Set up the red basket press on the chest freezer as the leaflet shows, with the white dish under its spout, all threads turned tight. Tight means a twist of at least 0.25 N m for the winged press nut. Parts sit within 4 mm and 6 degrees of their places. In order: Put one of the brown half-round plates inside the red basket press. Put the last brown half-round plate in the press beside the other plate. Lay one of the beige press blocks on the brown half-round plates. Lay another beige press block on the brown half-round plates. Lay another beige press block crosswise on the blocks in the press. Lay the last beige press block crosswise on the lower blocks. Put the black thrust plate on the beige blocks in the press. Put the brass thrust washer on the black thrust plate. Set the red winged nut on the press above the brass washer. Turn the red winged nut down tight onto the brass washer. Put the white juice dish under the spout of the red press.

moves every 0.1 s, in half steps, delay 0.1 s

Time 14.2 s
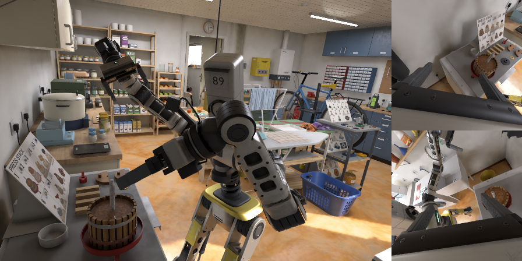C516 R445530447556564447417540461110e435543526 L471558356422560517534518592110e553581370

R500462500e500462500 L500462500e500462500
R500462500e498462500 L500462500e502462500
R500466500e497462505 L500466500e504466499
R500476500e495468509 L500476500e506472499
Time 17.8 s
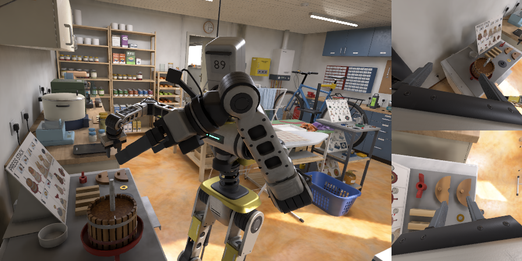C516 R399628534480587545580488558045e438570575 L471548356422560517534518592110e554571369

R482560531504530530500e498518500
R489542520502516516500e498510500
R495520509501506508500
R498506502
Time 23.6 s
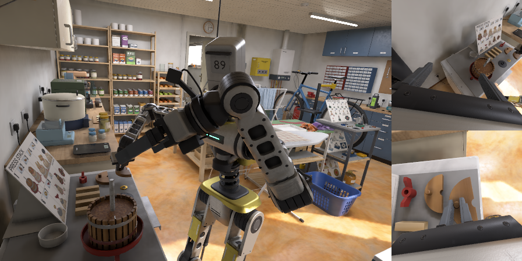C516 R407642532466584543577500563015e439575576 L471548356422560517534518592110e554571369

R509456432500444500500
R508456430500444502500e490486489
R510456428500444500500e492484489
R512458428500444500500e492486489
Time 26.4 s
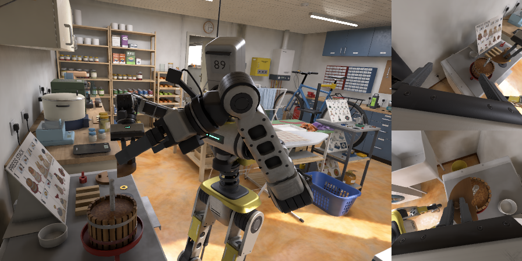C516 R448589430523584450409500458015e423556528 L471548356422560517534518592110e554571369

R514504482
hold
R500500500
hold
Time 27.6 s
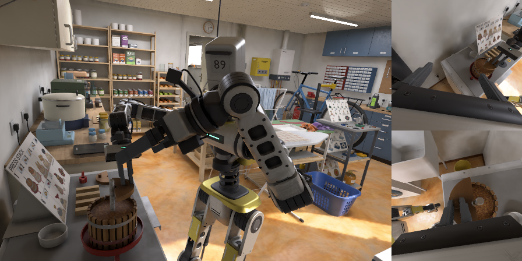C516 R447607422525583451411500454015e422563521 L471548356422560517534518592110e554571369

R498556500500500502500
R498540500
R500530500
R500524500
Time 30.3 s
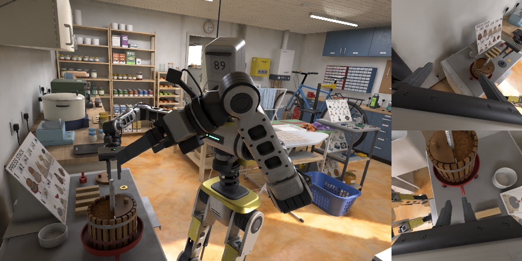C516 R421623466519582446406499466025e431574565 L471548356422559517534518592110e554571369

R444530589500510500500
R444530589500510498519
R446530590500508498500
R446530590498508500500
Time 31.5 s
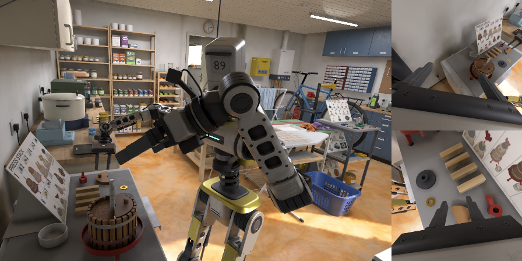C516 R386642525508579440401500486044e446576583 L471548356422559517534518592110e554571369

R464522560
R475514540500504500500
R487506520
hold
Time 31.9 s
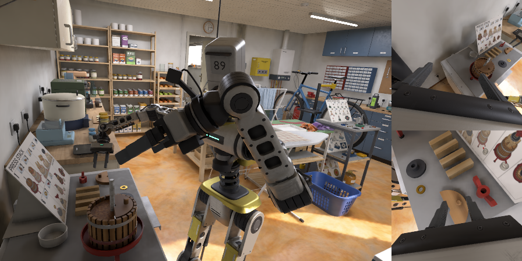C516 R381646535507579439401500489044e444577581 L471548356422560517534518592110e554571369

hold
hold
R501514496
R503528490
R502540486
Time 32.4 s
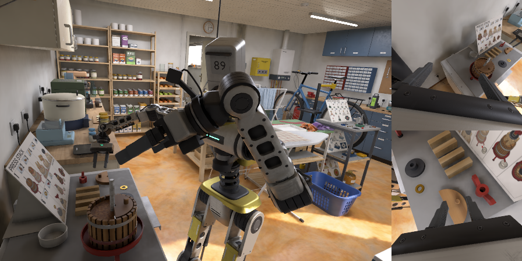C516 R381648534507579439401500489044e443578581 L471548356422560517534518592110e554571369

R502544486500500500492
R503538490
R503526492
R501512496
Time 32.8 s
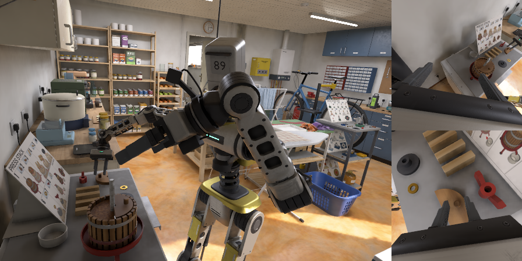C516 R381656532507579439401500489036e441580578 L471548356422560517534518592110e554571369

hold
hold
R500500500502500500472
hold
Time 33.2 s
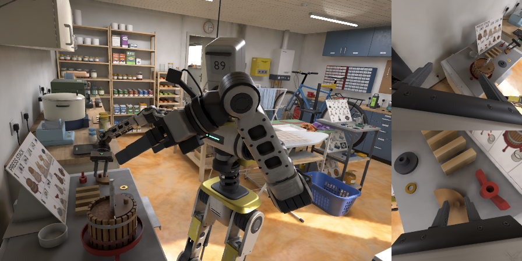C516 R382657531507579440401500489024e440580578 L471548356422560517534518592110e554571369

hold
hold
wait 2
R500480500
R501458496
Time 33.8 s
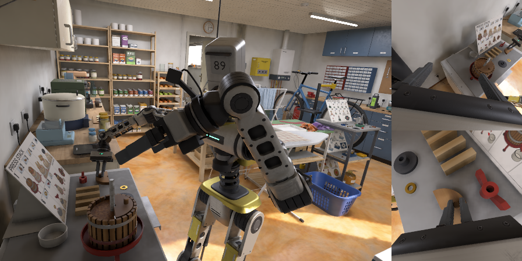C516 R382656531507580440401500489015e441579578 L471548356422560517534518592110e554571369

R507436481
R515424462498500500500
R524426438
R531436419
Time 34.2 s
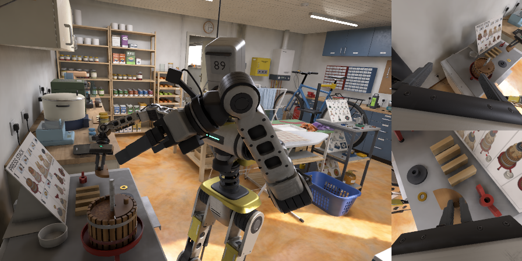C516 R385641523506579440401500489015e445576583 L471548356422560517534518592110e554571369

R532442411
R534444410
R534444410
R534444412
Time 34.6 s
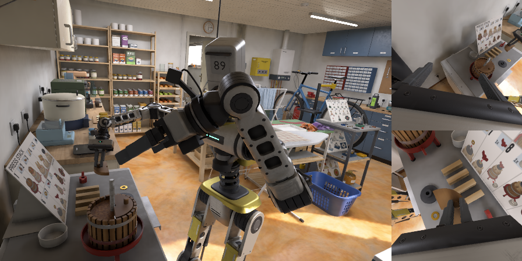C516 R391629504506580440401500489015e444576582 L471548356422560517534518592110e554571369

R534444412
R534444412
R534444410
R534444410e466490456 Le500500502
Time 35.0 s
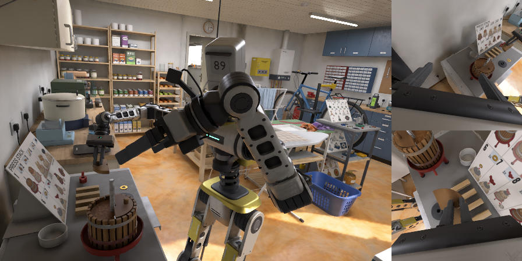C516 R399616485506580440401500489015e438576576 L471548356422560517534518592110e554571369

R534444410e465484450
R534444412
R534444412
R534444412
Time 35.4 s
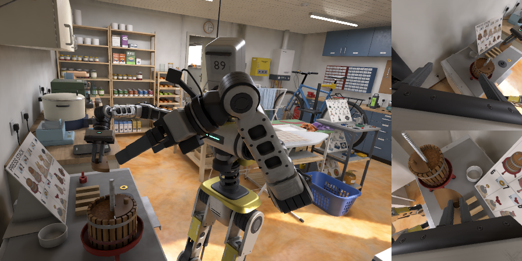C516 R406604465506580440401500489015e430572564 L471548356422560517534518592110e554571369

R534446410
R534448408
R536454408e479468420
R535460406
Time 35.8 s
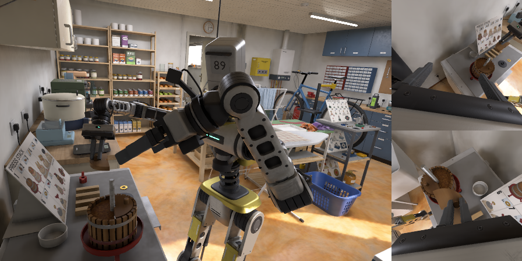C516 R413593445506580440401500489015e424567547 L471548356422560517534518592110e554571369

R537470402
R538480400
R537490402
R534500410
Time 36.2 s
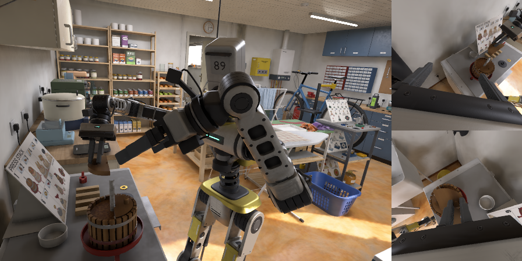C516 R421589423506580440401500489015e422562526 L471548356422560517534518592110e554571369

R525506432
R516506455498500498500
R507504479
hold
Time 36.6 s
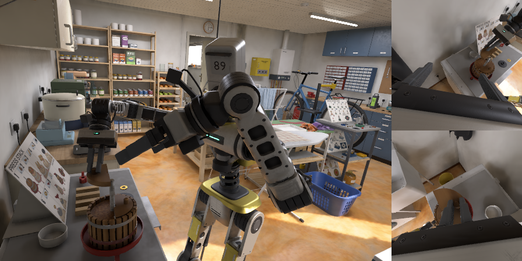C516 R424590412507579439401500490015e423562516 L471548356422560517534518592110e554571369

hold
hold
R500520502
R500544502502500500500
R503566504
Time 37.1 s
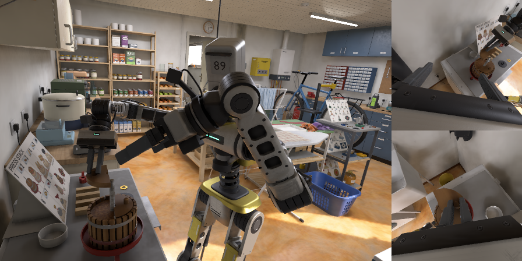C516 R425593413506579439401500489015e423564517 L471548356422559517534518592110e554571369

R505580503e495526507
R505584503
R505576503
R502560502
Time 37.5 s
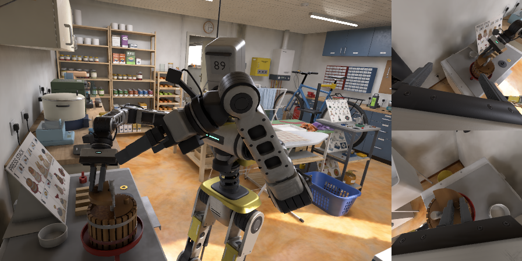C516 R425610413507580440401500490015e422570519 L471548356422560517534518592110e554571369

R502542500
R500530500
R500526502
R500516502
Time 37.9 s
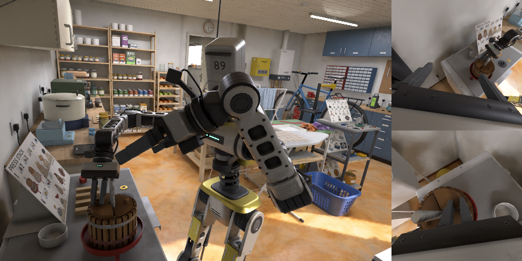C516 R426619413507580440401500489015e422574519 L471548356422560517534518592110e554571369

hold
hold
R500500500500500500510
hold
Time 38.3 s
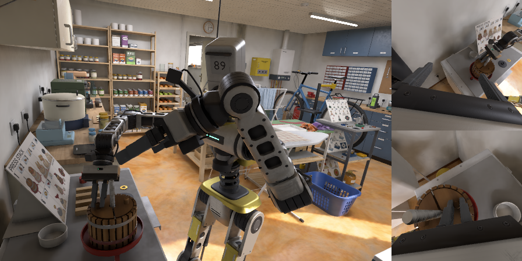C516 R426620413507580440401500489024e422574519 L471548356422560517534518592110e554571369

hold
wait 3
R497484510
R495468525500502500500
R487458548500514500500
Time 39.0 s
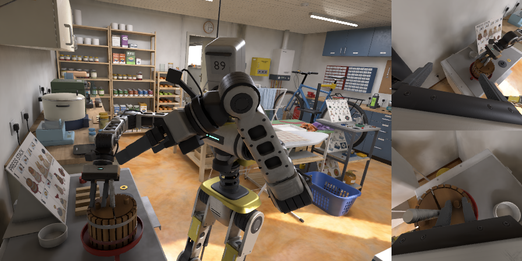C516 R425618415506580440401500490025e421573521 L471548356422560517534518592110e554571369

R479460570502530500500
R467482583502544500500
R460512590502552500500
R458536589502556500500
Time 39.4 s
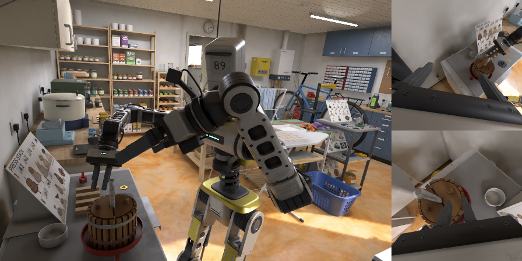C516 R420612431491580441401500515025e422570538 L471548356421559517534518592110e554571369

R459548582502556500522
R462560578502556498500e509516547
R466570573502556498500e507520535
R469576567502556498500e505524520
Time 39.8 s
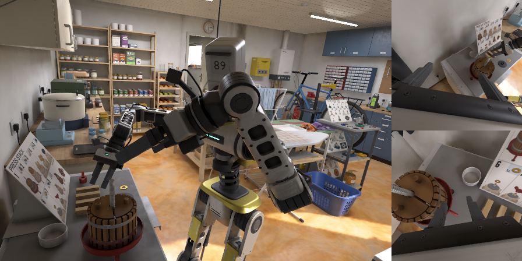C516 R412623449468580450416500554047e424573549 L471548356422560517534518592110e554570369

R470580563502556500500e503528508
R470578559502556500500
R473574554502552498500
R482560541500538498500
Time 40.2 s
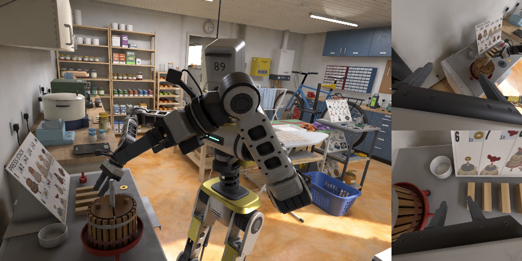C516 R405640462451581468445500584047e424580550 L471548356422560517534518592110e554571369

R488540528500522500500 L500500500
R494520515502510500500
hold
hold
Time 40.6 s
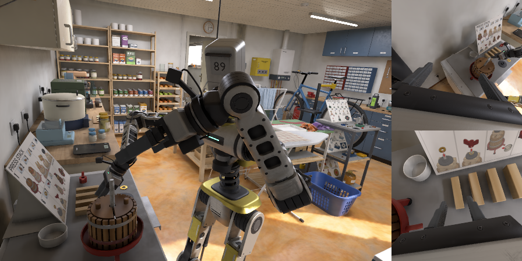C516 R403648468447582476458500591047e424582550 L471548356422560517534518592110e554571369

hold
R495512497498502502500
R491528495
R489540495
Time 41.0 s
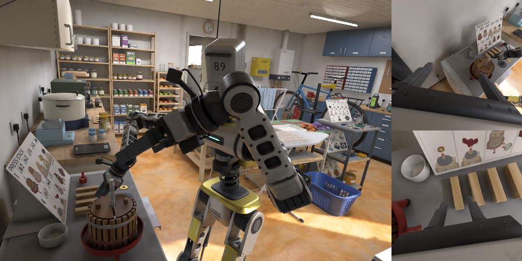C516 R402651467446581476459500591047e424584548 L471548356422560517534518592110e554571370

R487542496500500500492
R489536495
R494526497
R496512499
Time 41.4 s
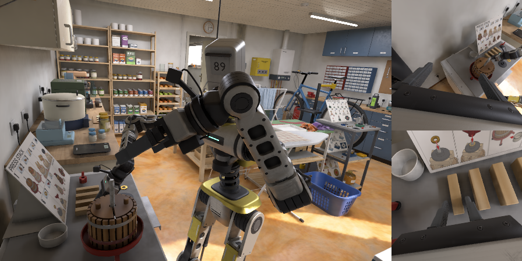C516 R400658466446581476459500591039e424587546 L471548356422560517534518592110e554571370

hold
hold
R500500500500500500476
hold
hold
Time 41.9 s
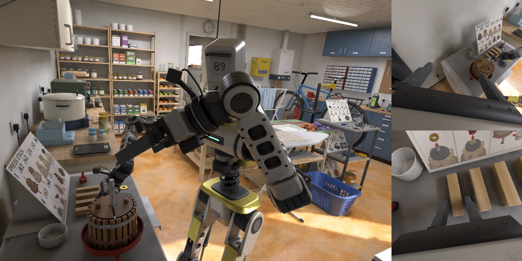C516 R400659466446581476459500591024e424587546 L471548356422560517534518592110e554571369

hold
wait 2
R500480500e499482504
R502456500
R509432491
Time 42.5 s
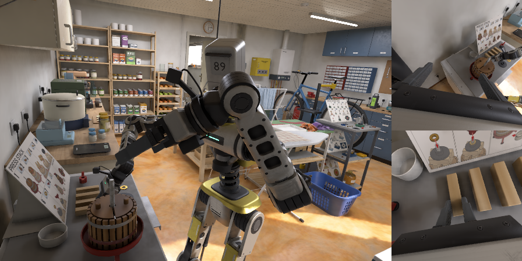C516 R400656466446581476459500591024e424584547 L471548356422560517534518592110e554571369

R517416479
R528408466
R538408456
R542410452e489462451
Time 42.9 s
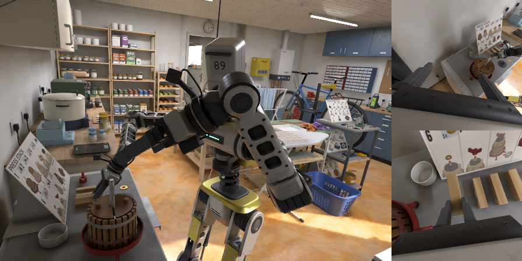C516 R404638461446581476459500591024e423578543 L471548356422560517534518592110e554571369

R542410452e492456447
R542412452
R542412452
R541412450
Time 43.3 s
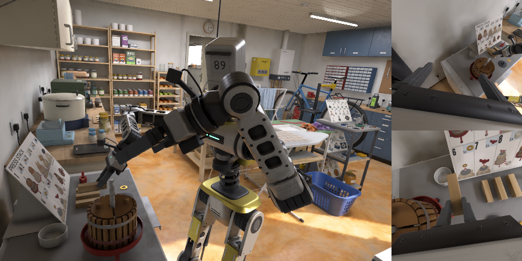C516 R413618450446581476459500591024e421570531 L471548356422560517534518592110e554571369

R543414448
R547418445
R552426440e520452425
R559438433
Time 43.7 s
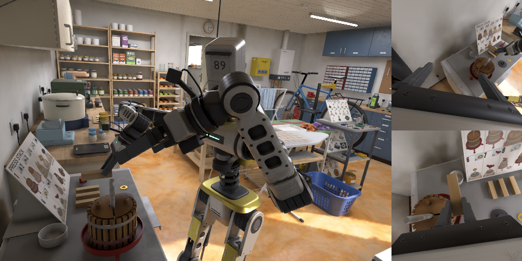C516 R423600438447581476459500591024e424560515 L471548356422560517534518592110e554571369

R562452427
R564472424
R563488429
R549498445
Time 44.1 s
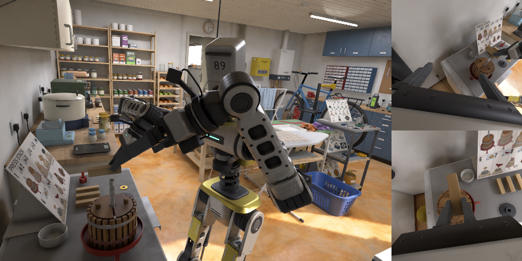C516 R437591423447581477459500591024e432555496 L471548356422560517534518592110e554571369

R531504463
R516504482
hold
R500500500
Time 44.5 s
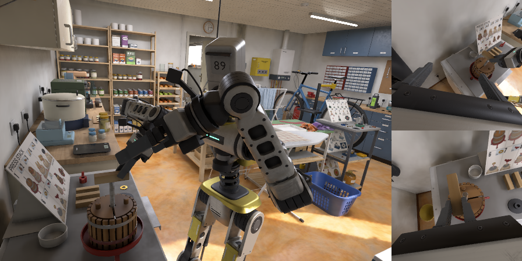C516 R443592415446581476459500591024e435555490 L471548356422560517534518592110e554571369

hold
R500504500
R500520500
R500542500
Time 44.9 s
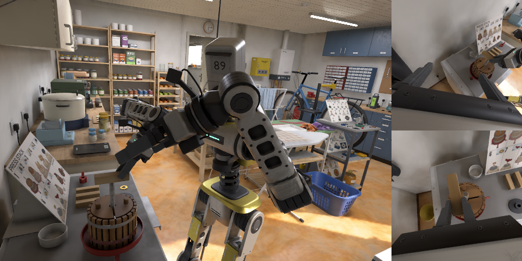C516 R443593415446581476459500591024e435556490 L471548356422560517534518592110e554571369

R498564500
R498580500
R500582500
R500574500
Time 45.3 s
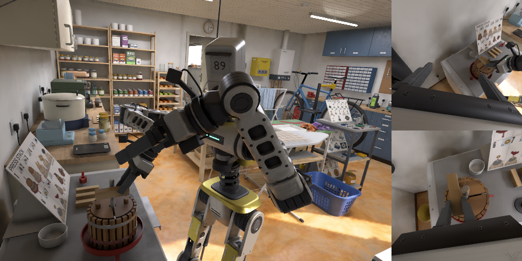C516 R442609415446581476459500591024e433564489 L471548356422560517534518592110e554571369

R502556500
R500536500500500500510
R500518500500500500508
hold
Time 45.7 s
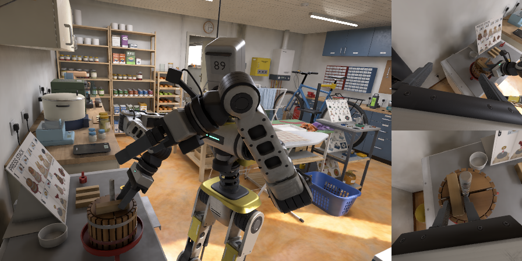C516 R442618415446581476459500591033e433568489 L471548356422560517534518592110e554571369

hold
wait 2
R511484507
R518466514
R513452533e491470521
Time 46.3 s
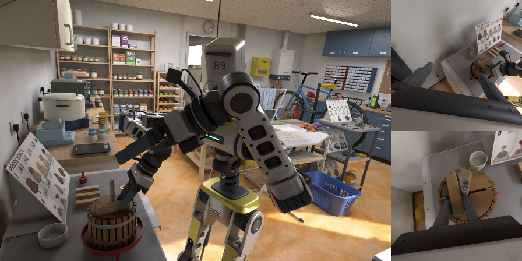C516 R444616416446581476459500591032e433566489 L471548356422560517534518592110e554571369

R498450555e480466543
R470468573
R445494582
R435516584502500498500
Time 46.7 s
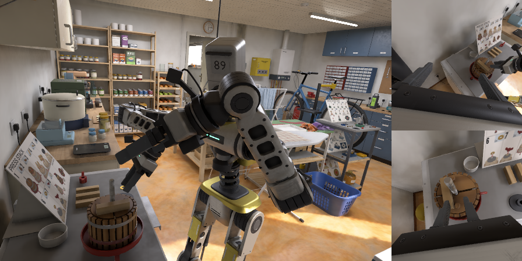C516 R441608429446581476459500591032e426562503 L471548356421559517534518592110e554571369

R434530580
R436542576
R438552573500500500515
R439558569e494528598
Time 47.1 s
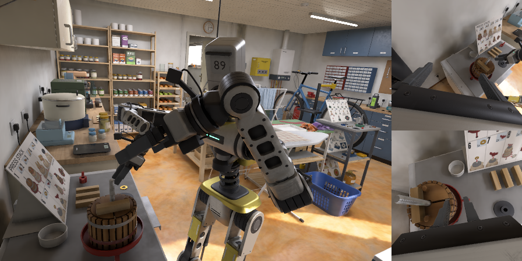C516 R427615446447581476459500591032e421569526 L471548356422559517534518592110e554571369

R441562567e502524589
R442564565502500500500
R442564565
R442564565
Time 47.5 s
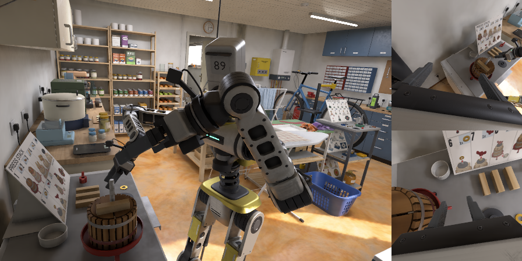C516 R414628461447582476459500591047e423575545 L471548356422559517534518592110e554571369

R442566565
R444562562
R448556558
R460544544
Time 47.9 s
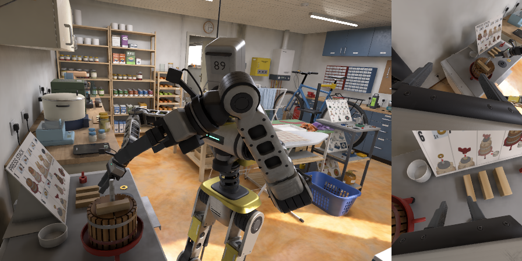C516 R402642475447582476459500591047e428579559 L471548356422559517534518592110e554571369

R474530528
R488514514
hold
hold
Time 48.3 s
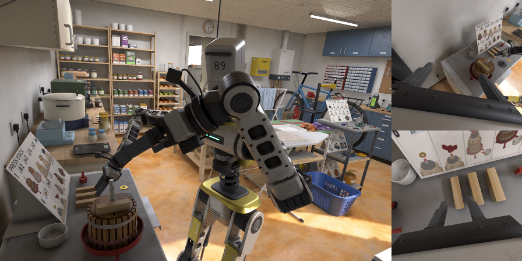C516 R397648481447582476459500591047e429580562 L471548356422560517534518592110e554571369

hold
R495514497500500498500e495494493
R491528495e494502489
R489538493e494512483
